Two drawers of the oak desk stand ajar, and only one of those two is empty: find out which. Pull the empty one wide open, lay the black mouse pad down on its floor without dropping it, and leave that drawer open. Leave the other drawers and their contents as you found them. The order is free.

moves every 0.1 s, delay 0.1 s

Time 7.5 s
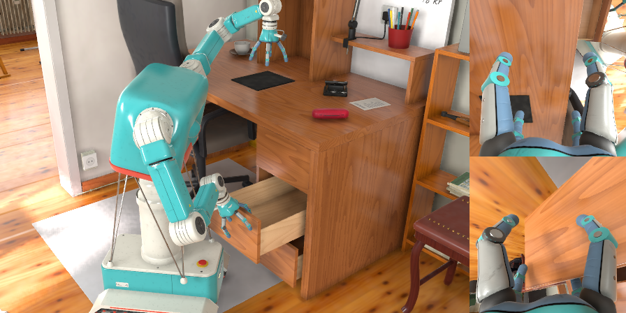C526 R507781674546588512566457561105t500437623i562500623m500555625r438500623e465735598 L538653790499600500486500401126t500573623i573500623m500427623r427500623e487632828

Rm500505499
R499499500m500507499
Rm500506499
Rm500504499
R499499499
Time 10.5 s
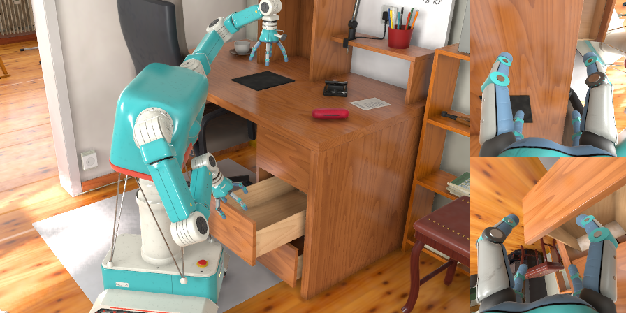C526 R502757670550585515564452560112t500437623i562500623m500563623r438500623e467732594 L538653790499600500486500401126t500573623i573500623m500427623r427500623e487632828

R499499500
hold
R499499500 L500501502500499499500
L503510507501496498500
L507520514503492496500
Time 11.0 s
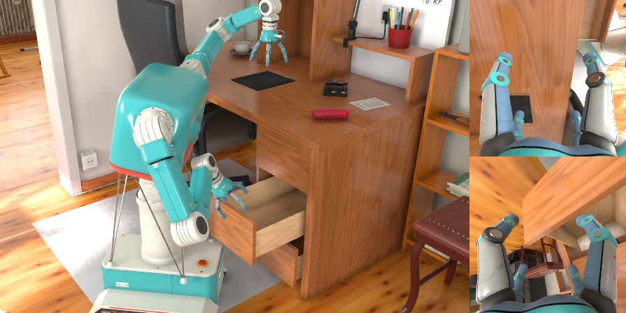C526 R502757670550585515564452560112t500437623i562500623m500563623r438500623e467732594 L538653790500600500487500401126t500573623i573500623m500427623r427500623e487632828

L511530521504488494500
L514536528505485493500
L514537533505483494500
L512535535506483495500
L511531538507483496500
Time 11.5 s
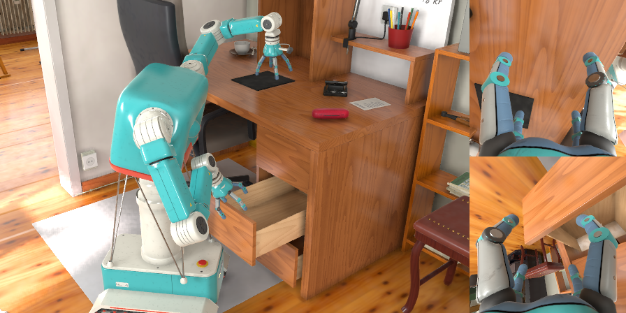C526 R502757670550585515564452560112t500437623i562500623m500563623r438500623e467732594 L545671804508599510513509401126t500573623i573500623m500427623r427500623e480636832

L510526540507483496500
L508522543508483498500
L505518545509483499500
L503513546510483500500
L501509548510484501500
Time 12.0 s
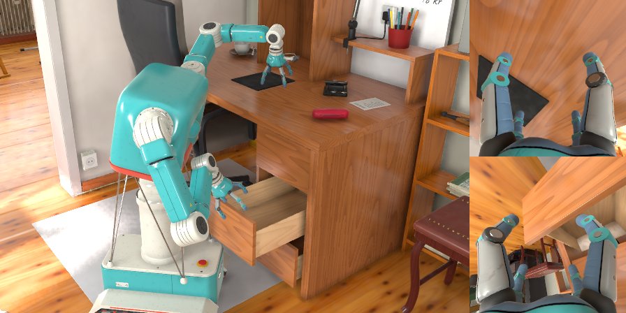C526 R502757670550585515564452560112t500437623i562500623m500563623r438500623e467732594 L550685827507596527544522413126t500573623i573500623m500427623r427500623e477637833

L499506550510484502500
L496503550511484502500
L494499550512485503500
L491496551512486504500
L489494552512486504500
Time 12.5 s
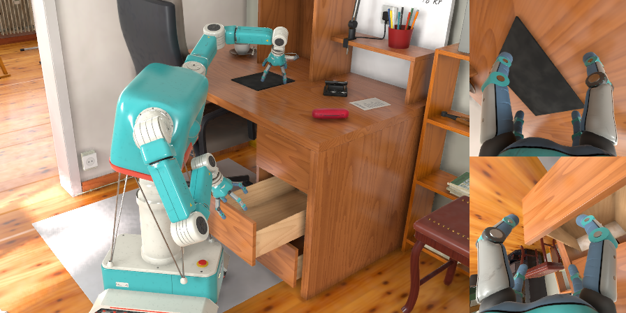C526 R502757670550585515564452560112t500437623i562500623m500563623r438500623e467732594 L549686855492588546565540435126t500573623i573500623m500427623r427500623e480639833

L487493551513486503500
L484492550513487503500
L482491550513487503500
L479491549513486503500
L476492549514486502500e511502497
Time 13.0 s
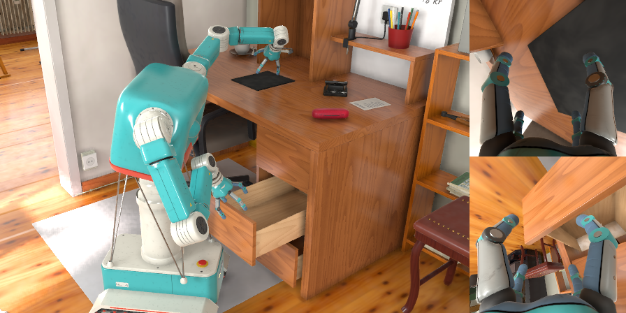C526 R502757670550585515564452560112t500437623i562500623m500563623r438500623e467732594 L541682883473575560575556465126t500573623i573500623m500427623r427500623e485641832

L473493547514486501500e509504498
L471495544513486499500e509506499
L467502540511486498500
L469507533509487497500
L476516522506490498500
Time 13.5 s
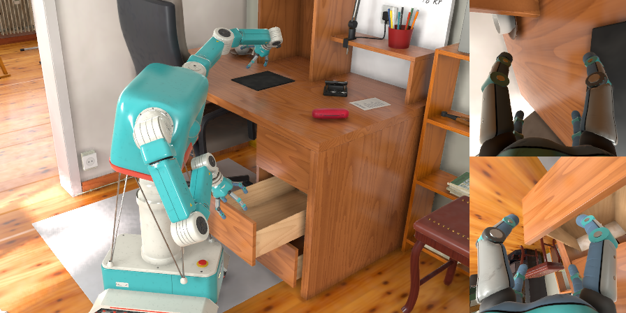C526 R502757670550585515564452560112t500437623i562500623m500563623r438500623e467732594 L525681907456561566580559499126t500573623i573500623m500427623r427500623e489644831

L486521512504494498500
L494518504
L498513500
L500510499
L500509500
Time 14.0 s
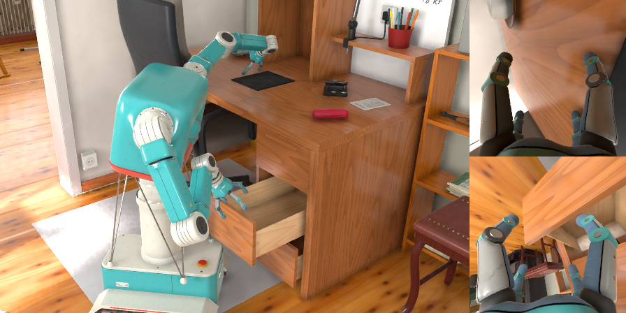C526 R502757670550585515564452560112t500437623i562500623m500563623r438500623e467732594 L520690911452558565581557509126t500573623i573500623m500427623r427500623e490648832

hold
L500506501500500500500
Lr498500499
Lr497500499
L502506499500501500500
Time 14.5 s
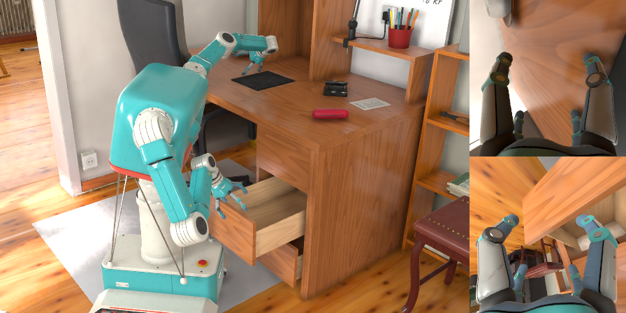C526 R502757670550585516564452560112t500437623i562500623m500563623r438500623e467732594 L520690911452559565582557509126t500573623i573500623m500427623r429500624e491648831

L508504491500504500500r496500499
L514502481499507500500
L519501472498509499500t500503499r493500497
L519501468498510499500r491500496
L518501466498510498500t500505498r491500496
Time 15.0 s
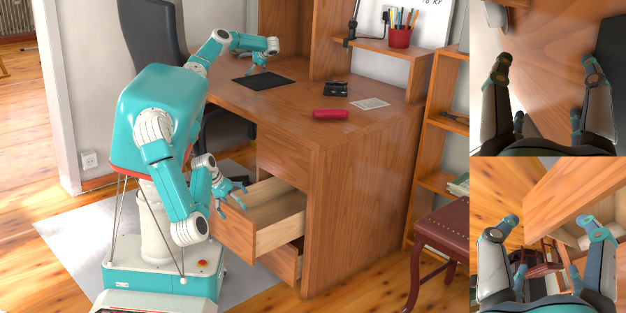C526 R502757670550585515564452560112t500437623i562500623m500563623r438500623e467732594 L526691903459561568582557500126t500570624i573500623m500427623r431500625e486645832

L517501465497510498500t500505498r491500496
L517501464497510499500t500505498r491500496
L516501464498510499500r490500496
L515501464498510499500t500504498
L514501463497510499500r489500495
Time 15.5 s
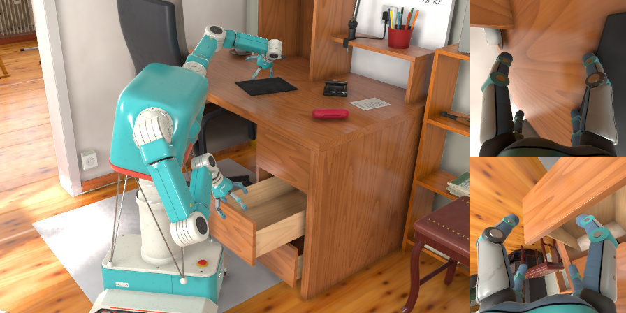C526 R502757670550585515564452560112t500437623i562500623m500563623r438500623e467732594 L534691885472563572582555483126t500572623i573500623m500427623r430500624e480641833

L513501463497511499500t500504498
L513501463497511499500r489500495
L512501463497510499500t500503499r490500495
L512501463497510499500
L511501464497510499500
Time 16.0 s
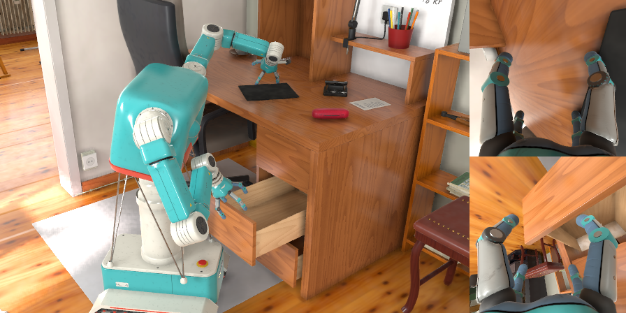C526 R502757670550585515564452560112t500437623i562500623m500563623r438500623e467732594 L541691867487567573578553466126t500574622i573500623m500427623r427500623e478640834

L511501463498511499500t500501500
L510501463498511499500
L510501463497511499500
L510501464497511500500t500501500r494500497
L510501463498511500500r495500498
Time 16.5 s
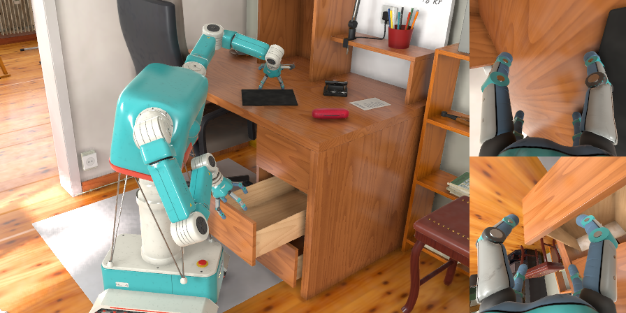C526 R502757670550585515564452560112t500437623i562500623m500563623r438500623e467732594 L546692848501570571569551449126t500574623i573500623m500427623r425500622e479640833

L510501463498511500500t500501499
L509501464498511500500r497500499
L509501464498512499500r498500499
L509501463498512499500r498500499
L510501463497512500500r498500499e515500495
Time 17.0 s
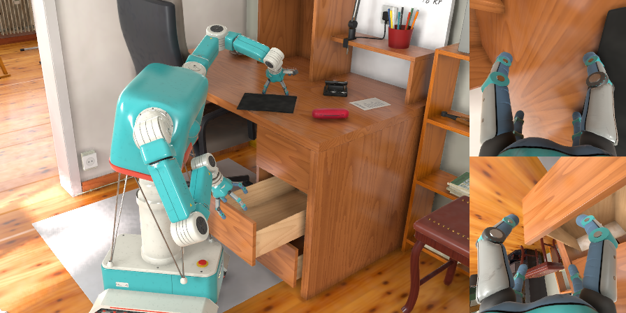C526 R502757670550585515564452560112t500437623i562500623m500563623r438500623e467732594 L552692829515573567556549434126t500573623i573500623m500427623r425500622e483640832

L510501463497512500500t500501500r498500499e516499494
L509501463498513500500
L508501464498513500500r499500499
L509501464498513500500
L509501465498513500500r499500500
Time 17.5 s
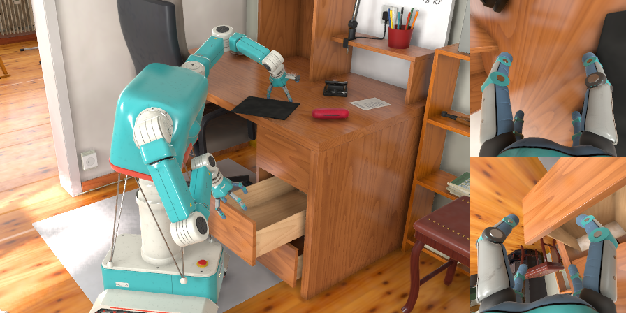C526 R502757670550585515564452560112t500437623i562500623m500563623r438500623e467732594 L557693810529575559539547421126t500572624i573500623m500427623r426500623e490640830

L507501471498511500500t500503499
L505501480499508500500
L502500490499504500500
hold
L500500499
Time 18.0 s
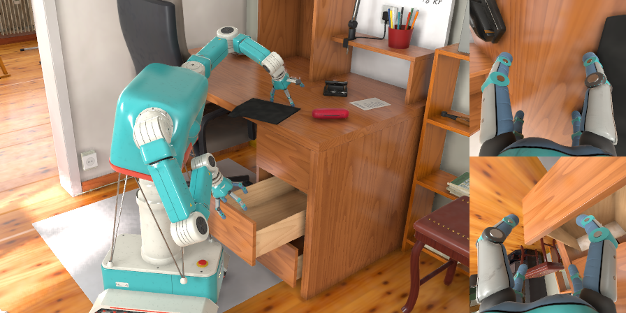C526 R502757670550585515564452560112t500437623i562500623m500563623r438500623e467732594 L560693800535577553527546415126t500572624i573500623m500427623r427500623e496641827

hold
Re504497498 Lt500502498r499500499
Re514491495
Re523486494
Re527484494 Lr500500499
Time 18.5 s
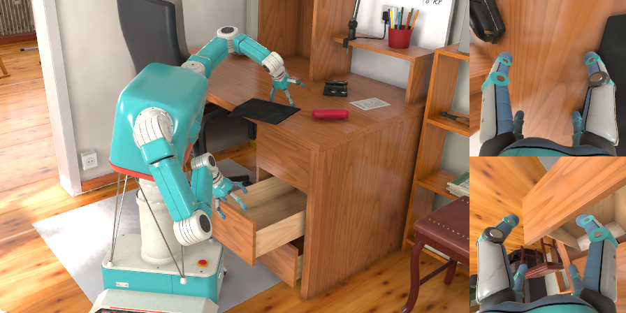C526 R502757670550585515564452560112t500437623i562500623m500563623r438500623e469731593 L560693799535577553527546415126t500574622i573500623m500427623r426500623e496641827

R499499500e527483496 Lt500501500r501500500
R501495505502499500500t500509500i492500500m500491500r508500500e522486499 L499494501
R504489513506499501500t500513500i488500500m500488500r512500500e514492503 L499484503
R508481523511500502500i488500500m500488500r512500500 L501472506t500500501r500500501
R511473532515500503500t500506500i489500500m500488500r511500500 L505465510t500498501r500500501
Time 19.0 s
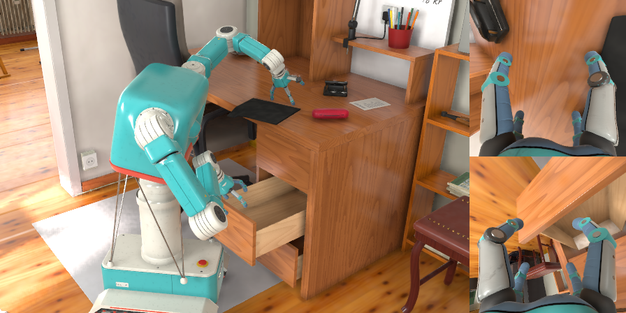C526 R504754674549584521564449558094t500447623i554500623m500554623r446500623e481724592 L560689800536577552527545415126t500575622i573500623m500427623r427500622e495640827

R512469538517499503500t500503500i488500500m500488500r512500500 L514464516500500500500
R511467540518500503500t500504500i488500500m500488500r512500500 L525463521
R509466541519501503500t500506500i488500500m500488500r512500500e510502524 L530463524499500501500
R507465541519501504500t500508500i488500500m500488500r512500500e509502526 L530464524e512493492
R505465542518501504500t500509500i489500500m500490500r511500500e505503528 L525470520
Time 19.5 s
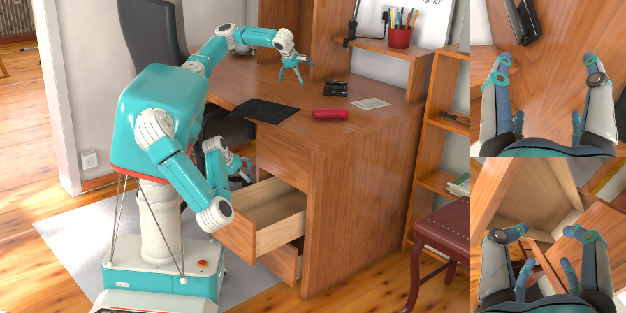C526 R510738695545576547567437538070t500455623i538500623m500537623r462500623e486725603 L572670810534578551527544414126t500573623i573500623m500427623r427500623e495638826

R503466542518502503500t500512500i494500500m500495500r506500500e502504530 L517477514
R502466542519503503500t500512500i496500500m500496500r504500500e500504531 L509487508
R501466542519503503500t500504499i492500498m500492498r508500498 L503494503
R501466542518502502500t500513495i478500491m500477491r522500491
R501467543518502502500t500505499i495500499m500495499r505500499
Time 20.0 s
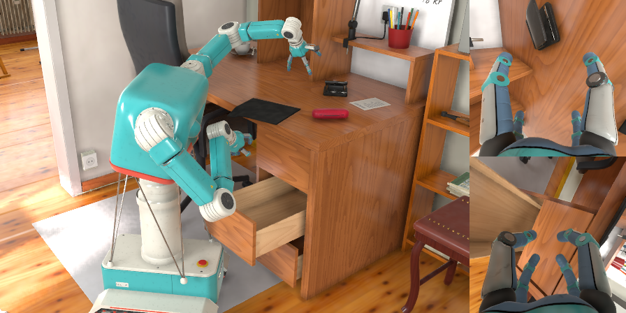C526 R512719719543559569572432512045t500468623i526500622m500526622r474500622e487727620 L579662815535578552527545415126t500573623i573500623m500427623r427500623e499635824

R501468542518502503500t500512497i489500496m500489496r511500496
R501470541518502503500t500496502i512500504m500512504r488500504e495499531
R501475534515502502500e500495523
R501481524511501501500e501496516
R500489514506500501500t500498501e499498509
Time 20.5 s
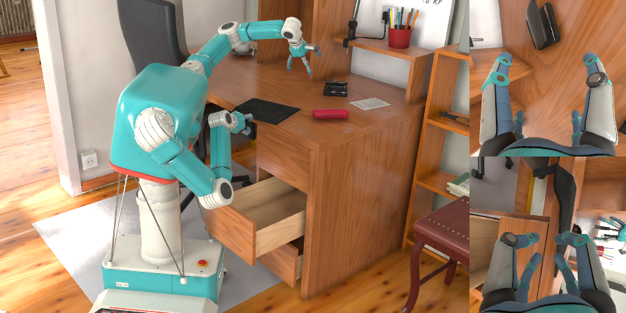C526 R514704740544538581575435489039t500472622i525500622m500525622r475500622e486726638 L579662815535578552527545415126t500573623i573500623m500427623r427500623e499635824

R499495506503500500500e499500503
hold
hold
hold
hold
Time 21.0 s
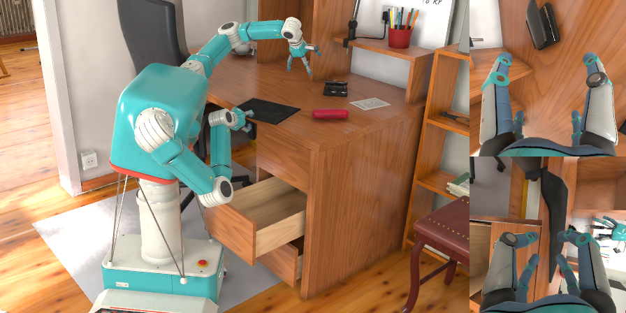C526 R514702743544534583576436486043t500471623i528500623m500528623r472500623e486726640 L579663815535578552527545415126t500573623i573500623m500427623r427500623e499635824

hold
L498497500
hold
hold
hold
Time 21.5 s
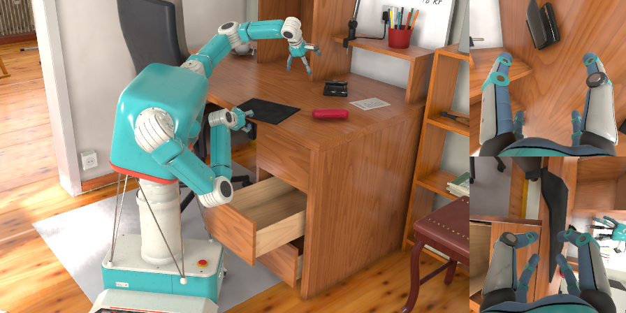C526 R514702742544534583576436486043t500471623i528500623m500528623r472500623e485726640 L578662815535578552527545415126t500573623i573500623m500427623r427500623e499635824

R503499506t500505500i496500500m500496500r504500500
R507500512e509491505
R508500515500501500500t500505500i496500500m500496500r504500500e516485504
R508500515t500502500e519483503
R505499510t500506498i491500497m500491497r509500497e518485500
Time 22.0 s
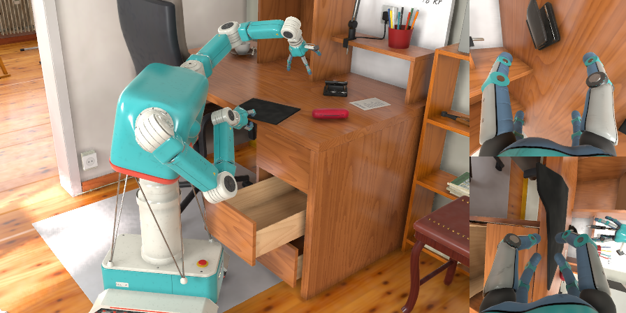C526 R517703747545534582575436486034t500477623i524500623m500524623r476500623e489722642 L578662815535578552527545415126t500573623i573500623m500427623r427500623e498635824

R501499503t500501500i498500500m500498500r502500500e517486495
Rt500507498i491500497m500491497r509500497e516486493
R502499505t500502501i499500502m500499502r501500502
R506500512t500503501i498500501m500498501r502500501
R507500514t500502501i499500502m500499502r501500502e503492509
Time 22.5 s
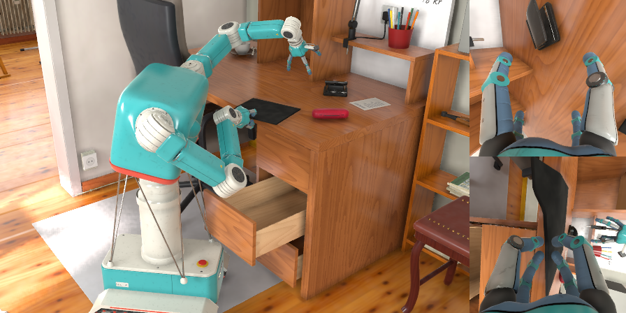C526 R519703750545534582575436485022t500482622i518500622m500518622r482500622e497715641 L578662815535578552527545415126t500573623i573500623m500427623r427500623e498635824

R507499512t500504501i496500501m500496501r504500501
R504499508t500505500i496500500m500496500r504500500
Rt500505500i494500500m500495500r506500500
Rt500505500i494500500m500494500r506500500
Rt500502500i495500500r505500500
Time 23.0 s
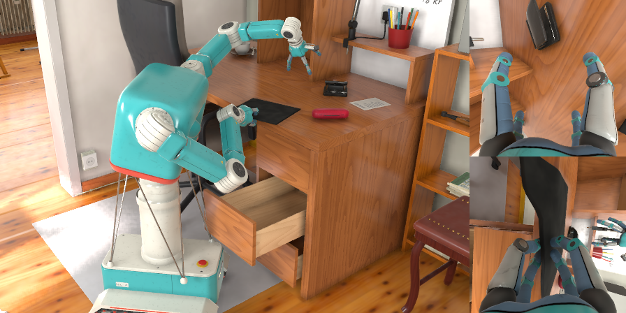C526 R522703755545534582575436485014t500487623i514500624m500514624r487500623e498713645 L578662815535578552527545415126t500573623i573500623m500427623r427500623e498635824

Rt500500499i499500499m500500499r506500499
Rt500508496i489500494m500488494r511500494
R500499500t500518490i476500485m500476485r522500485
Rt500524484i466500474m500466474r531500475
R498495497t500523484i465500472m500465472r531500475
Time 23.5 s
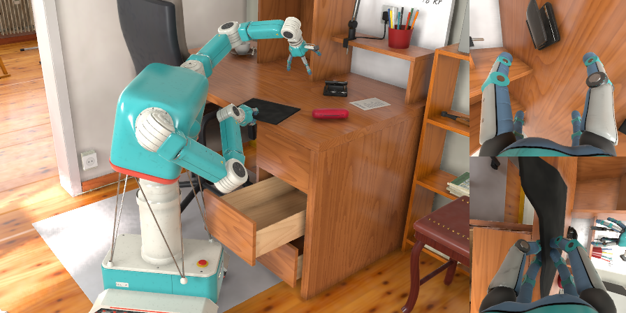C526 R522703755545534583575436485009t500490623i512500624m500513624r491500623e498713645 L578662815535578552527545415126t500573623i573500623m500427623r427500623e498635824

R495490493
R492486486t500520485i465500471r529500476
R489482481t500520486i466500472
R485480474499498500500
R483480467e502505481
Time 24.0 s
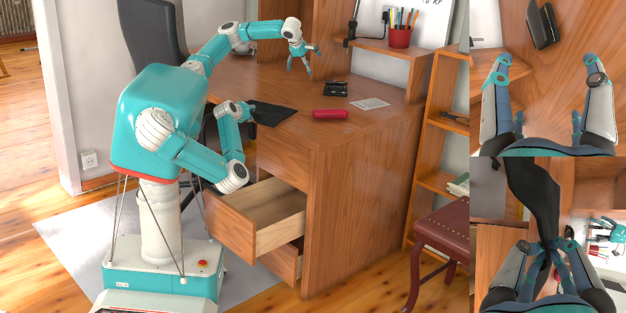C526 R518696748545534583575436486006t500492622i511500623m500511623r492500622e499712642 L578662815535578552527545415126t500573623i573500623m500427623r427500623e498635824

R484486464499499501500e500507479
R486496464497501503500e499507478
R491512467495505504500e496510480
R496527472493509506500e491514483
R500535476492511507500e488515486
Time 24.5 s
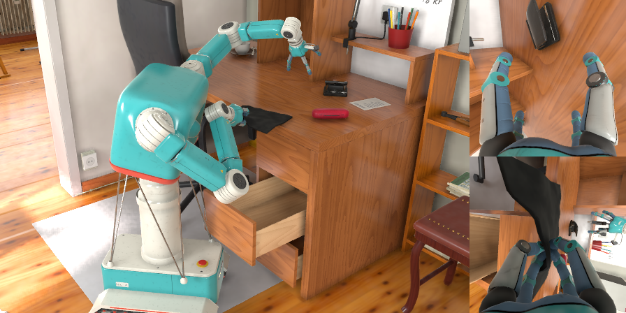C526 R511696730546541579578439487006t500492622i510500623m500511623r492500622e498716632 L578662815535578552527545415126t500573623i573500623m500427623r427500623e498635824

R501537477492512506500e486515486
R502538477492512505500e485516485
R503539478494512504500e483516484
R506539479496512502500t501519487i467501472m501467473r528501477e482516480
R508539481498510500500i467501472m501467472r528501477e480515476
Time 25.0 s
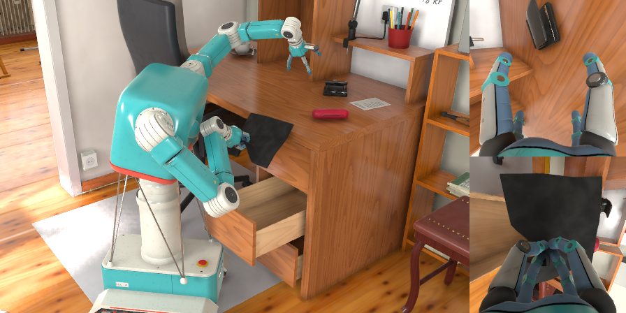C526 R513718717556555562580445477006t500492622i510500623m500511623r492500622e490724624 L578662815535578552527545415126t500573623i573500623m500427623r427500623e499635824

R509535483500506500500i467501472m501467472r528501477e482512473
R508530484t501519487i467501472m502467472r528501477e486507472
R507522487t501519487i467501472m502467472r528501477e491504477
R504514492501500501500t501519487i467501472m502467472r528501477e494501484
R502507496t501519487i467501472m502467472r528501477e497500491
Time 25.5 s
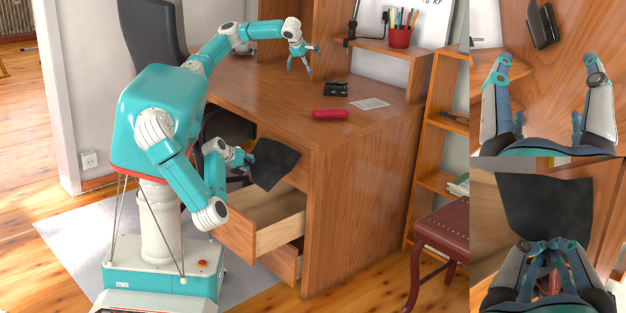C526 R517735708560556557578445471006t500492622i510500623m500511623r492500622e482730611 L578662815535578552527545415126t500573623i573500623m500427623r427500623e499635824

R500502498t501519487i467501472m502467472r528502477e499500496
Rt501519487i467502472m502467472r528502477
Rt501519487i467502472m502467472r528502477
Rt501519487i467502471m502467472r528502477
Rt501518487i467502471m502467472r528502477
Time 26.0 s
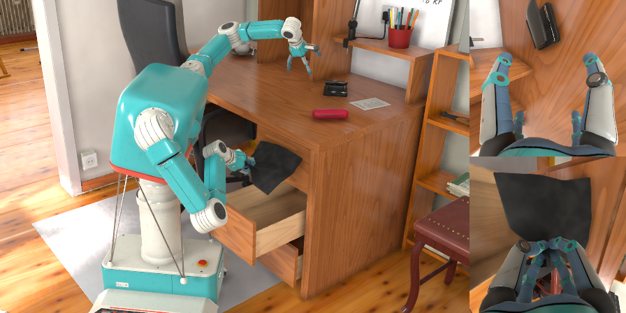C526 R517736708560556557579446471006t500492622i510500623m500511623r492500622e481730609 L578662815535578552527545415126t500573623i573500623m500427623r427500623e499635824

Rt501518488i467502472m502467472r528502477
R500497501t501518488i467502472m502467472r528502477
Rt501518487i467502471m502467471r528502477
R500498501t501518487i467502471m502467471r528502477
Rt501518488i467502471m502467471r528502477
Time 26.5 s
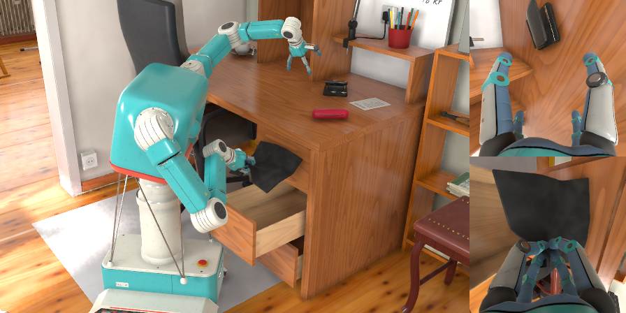C526 R518736708560556557579446471006t500492622i510500623m500511623r492500622e481730610 L578662815535578552527545415126t500573623i573500623m500427623r427500623e499635824

R499499500500499499500t501518488i467502471m502467471r528502477
R498499499500499500500t501518488i467502471m502466471r528502477
R493501495499500502500t501518488i467502471m502466471r528502478
R488502491497500504500t501518488i466502471m502466471r528502478
R485503489496500504500t501518488i466502470m502466471r528502478
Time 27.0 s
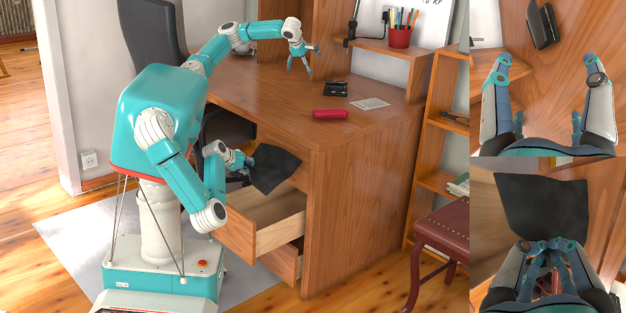C526 R516736706559558557580447472006t500492622i510500623m500511623r492500622e481730609 L578662815535578552527545415126t500573623i573500623m500427623r427500623e499635824

R485505489496500504500t501518488i466502470m502466471r528502478
R487509490497500504500t501518488i466502470m503466471r528502478
R490512493498500503500t501518488i466502470m503466471r528502478
R494515496498500502500t501518488i466502470m503466470r528502478
R497517498t501518488i466502470m503466470r527502478e495501494
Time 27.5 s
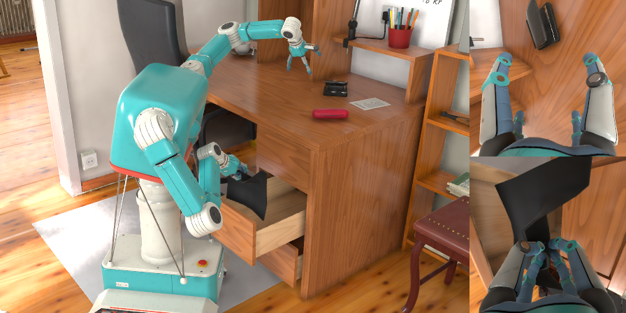C526 R509742702554565554584451475006t500492622i510500623m500511623r492500622e477731606 L578662815535578552527545415126t500573623i573500623m500427623r427500623e499635824

R498515500t501518488i466502469m503466470r527503478e496501494
R499511500t501517488i466502469m503466470r527503478
R499505500t501517488i466502469m503466470r527503478
Rt501517489i466502470m503466470r527503479
Rt501517489i466502470m503466470r527503479
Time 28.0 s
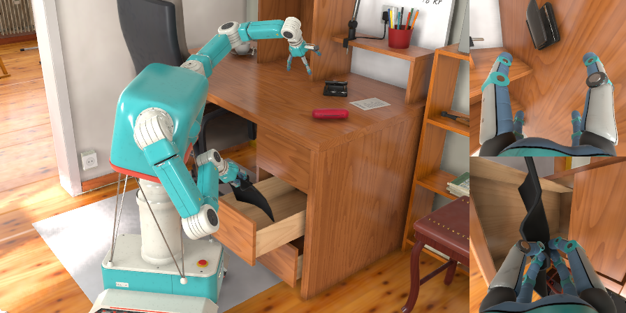C526 R509748701554565553584451475006t500492622i510500623m500511623r492500622e475732604 L578662815535578552527545415126t500573623i573500623m500427623r427500623e499635824

Rt501517489i466502469m503466470r527503479
R502500502501500499500t501517489i466502469m503466470r527503479
R508504507502500498500t501517489i466502469m503466470r527503479
R515509513502500497500t501517489i466502469m503466470r527503479
R521512518502500496500t501517489i466502469m503466469r527503479
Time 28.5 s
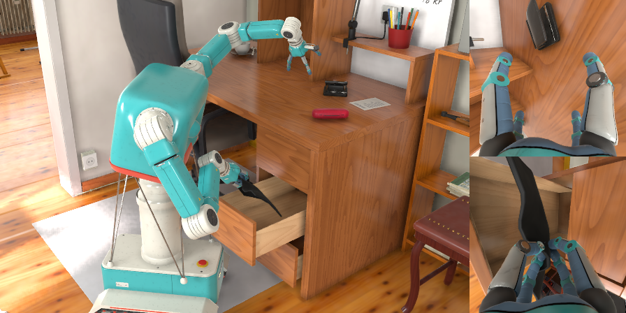C526 R511750703555564554583450474006t500492622i510500623m500511623r492500622e474732604 L578662815535578552527545415126t500573623i573500623m500427623r427500623e499635824

R525515520503500496500t501517489i466502469m503466469r527503479
R526516521504500496500t501517489i466502468m503466469r527503479e507499515
R525515521504500495500t501517489i465502468m503465469r527503479e508499517
R523514520503500496500t501517489i466502469m503465469r527503479
R522513519502500497500t501517489i466503469m503465469r527503479
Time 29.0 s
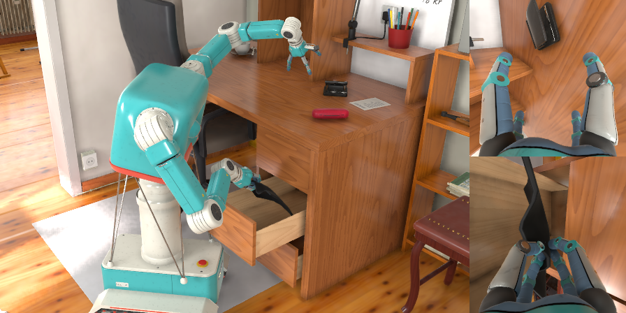C526 R525759714560556557579446471006t500492622i510500623m500511623r492500622e477733612 L578662815535578552527545415126t500573623i573500623m500427623r427500623e499635824

R521511517502500497500t501517489i466503468m503465468r527503479
R519511516502500497500t501517489i465503468m503465468r527503479
R518511515t501517490i466503469m503465469r526503480
R518511515501500498500t501517490i466503469m503465469r526503480
R517509514501500498500t501517490i465503468m503465469r526503480
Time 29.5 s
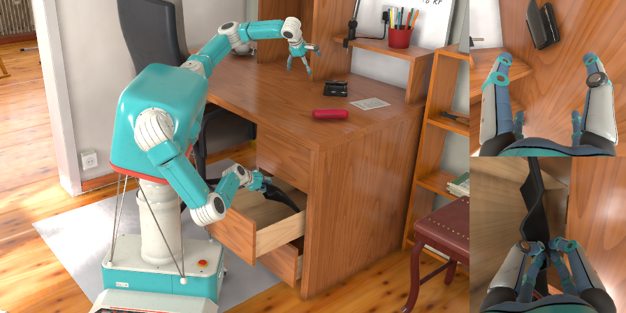C526 R537766723562552559577443470006t500492622i510500623m500511623r492500622e480732623 L578662815535578552527545415126t500573623i573500623m500427623r427500623e499635824

R514508511t501517489i465503468m503465468r526503480
R507505506t501517489i465503468m503465468r526503480
R499505500499500501500t501517489i466503469m503465468r526503480
R492510494497500504500t501517489i466503469m503465468r526503480e503498496
R488516490495500506500t501517489i466503468m503465468r526503480
